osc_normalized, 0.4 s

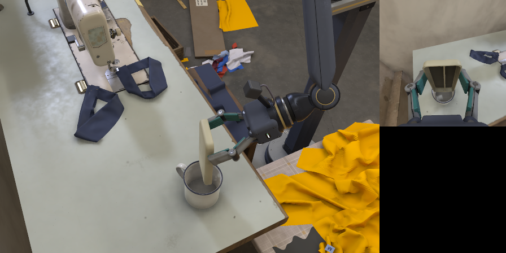R 647 307 208, 86 -26 -44, -29 -96 0, 70. Camera 881 671 812, -28 -54 -79, -90 44 1

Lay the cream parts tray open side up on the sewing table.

[-0.047, -0.137, 0.105, 0.103, 0.222, -0.349, -0.26]
